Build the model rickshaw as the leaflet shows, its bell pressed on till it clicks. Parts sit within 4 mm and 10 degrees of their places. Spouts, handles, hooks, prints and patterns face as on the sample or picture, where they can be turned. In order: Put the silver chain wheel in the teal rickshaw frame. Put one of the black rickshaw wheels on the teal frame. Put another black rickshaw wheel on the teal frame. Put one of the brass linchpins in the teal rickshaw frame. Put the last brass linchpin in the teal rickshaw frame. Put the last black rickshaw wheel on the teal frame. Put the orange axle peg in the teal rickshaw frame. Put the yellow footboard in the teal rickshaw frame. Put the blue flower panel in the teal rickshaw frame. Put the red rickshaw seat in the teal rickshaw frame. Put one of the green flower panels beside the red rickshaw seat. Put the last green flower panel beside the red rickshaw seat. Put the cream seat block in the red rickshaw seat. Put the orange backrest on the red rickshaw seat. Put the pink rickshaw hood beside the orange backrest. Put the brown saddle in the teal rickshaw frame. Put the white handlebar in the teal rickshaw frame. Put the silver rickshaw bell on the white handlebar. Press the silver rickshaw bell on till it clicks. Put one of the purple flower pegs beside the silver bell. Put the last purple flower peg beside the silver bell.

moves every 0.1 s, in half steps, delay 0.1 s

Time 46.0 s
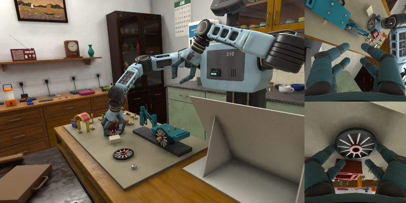C513 R444589491476591532420500441081t518453631i519550631m481530630r481470631e489509537 L529522462449583523421444527022t519519631i519481631m481481631r481519631e596501388

L501502504500502502500
hold
hold
hold
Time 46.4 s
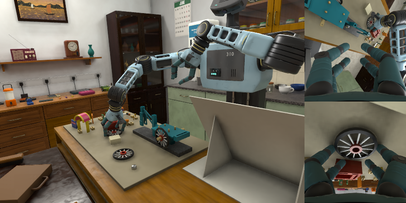C513 R444589491476591532420500441081t518453631i519550631m481530630r481470631e489509537 L529523463449582524423443528022t519519631i519481631m481481631r481519631e596501388

hold
hold
L502500500
R500498502
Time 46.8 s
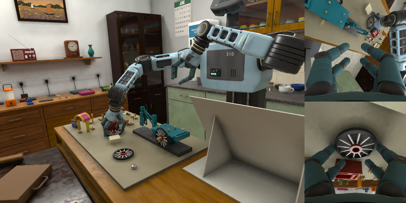C513 R444589491476591532420500441081t518453631i519550631m481530630r481470631e489509537 L529523463449582524422443528022t519519631i519481631m481481631r481519631e596501388

hold
hold
hold
hold
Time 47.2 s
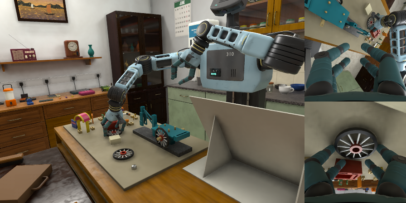C513 R444589492476592532420500441081t518453631i519550631m481530630r481470631e489509537 L529523463449582524422443528022t519519631i519481631m481481631r481519631e596501388

hold
hold
hold
hold
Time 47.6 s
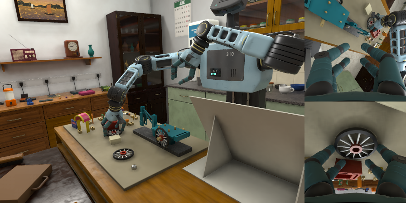C513 R444589492476591532420500441081t518453631i519550631m481530630r481470631e489509537 L529523463449582524422443528022t519519631i519481631m481481631r481519631e596501388

R504478499
R508456498500498498500
R515430495496496489500
R527410493494492479500
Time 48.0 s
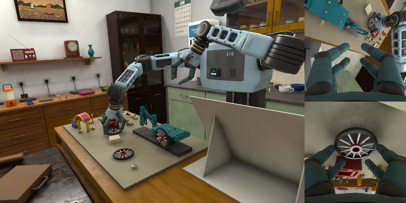C513 R444585491476592532420500440081t518453631i519550631m481530630r481470631e489508538 L529523463449582524422443528022t519519631i519481631m481481631r481519631e596501388

R539394490488488472500
R546382487485484466500
R552374486482482463500
R558372484482482461500
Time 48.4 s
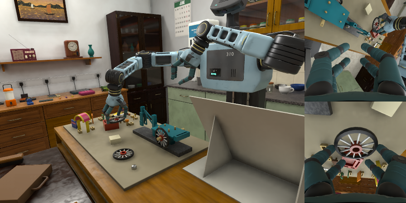C513 R450569490488596525425508435081t518453631i519550631m481530630r481470631e490503543 L529523463449582524422443528022t519519631i519481631m481481631r481519631e596501388

R569378480482482461500
R581390476480482461500
R600414470479482463500e505478517
R614438467477482464500
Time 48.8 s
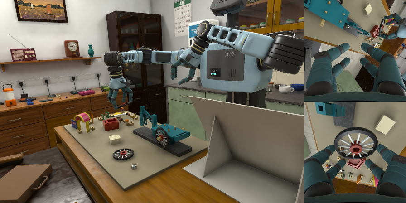C513 R461550486507599514434515426081t518453631i519550631m481530630r481470631e490498548 L529523463449582524422443528022t519519631i519481631m481481631r481519631e596501388

R626462465477482464500
R631480464475482464500
R635494463475482464500
R635498461473482465500
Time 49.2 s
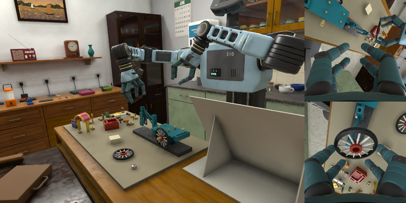C513 R481545480524597502445516418081t518453631i519550631m481530630r481470631e491496551 L529523463449582524422443528022t519519631i519481631m481481631r481519631e596501388

R631500462473484467500
R626500465471484469500e502512510
R612496470474486472500e502510508
R597490473477488476500
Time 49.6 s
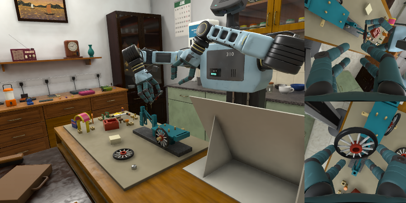C513 R502545474540591492456511411081t518453631i519550631m481530630r481470631e491499554 L529523463449582524422443528022t519519631i519481631m481481631r481519631e596501388

R575480477482492481500
R555474481487496486500
R534478487
R519486494
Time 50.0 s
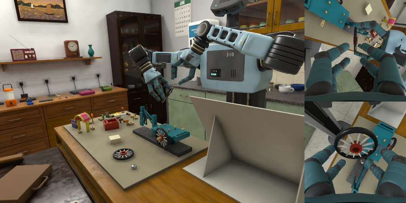C513 R513542470549586485460507408081t518453631i519550631m481530630r481470631e492500555 L529523463449582524422443528022t519519631i519481631m481481631r481519631e596502388

hold
hold
hold
L495514503
L487530505
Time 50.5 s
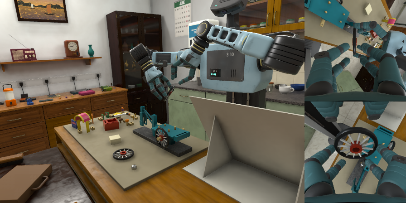C513 R515541470550585484461507408081t518453631i519550631m481530630r481470631e492500555 L529523463449582524422443528022t519519631i519481631m481481631r481519631e596502388

L481540508500500502500
L480540510
L484534509
L487524507
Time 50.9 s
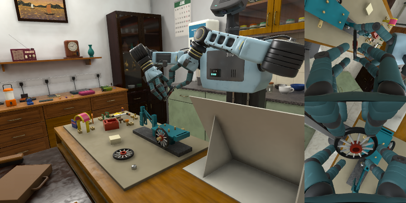C513 R514541470550585484461507408081t518453631i519550631m481530630r481470631e492500555 L526528464448582524423443528022t519519631i519481631m481481631r481519631e594504389

L495514503
L498506502
hold
Lt500495500i500506500m500506500r500495500
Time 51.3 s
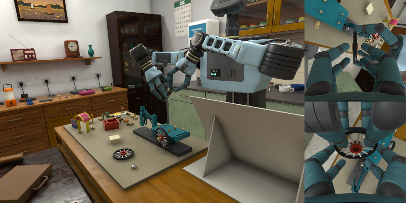C513 R515541470550585484461507408081t518453631i519550631m481530630r481470631e492500555 L524532465448582524423443528022t519519631i519481631m481481631r481519631e593506390

hold
Lt500495500i500506500m500506500r500495500
Lt500495500i500506500m500506500r500495500
Lt500495500i500506500m500506500r500495500
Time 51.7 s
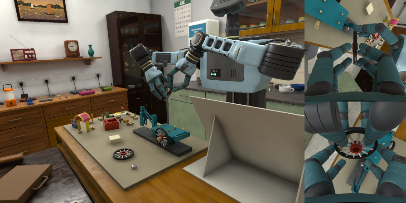C513 R515541470550585484461507408081t518453631i519550631m481530630r481470631e492500555 L524532465448582524423443528012t519515631i519486631m481486631r481515631e593506390

Lt500495500i500506500m500506500r500495500
Li500506500m500506500r500495500
Lt500496498i500506497m500506497r500494497
Lt500490495i500515492m500515492r500486493
Ri500484500 Lt500485492i500523487m500523487r500478488
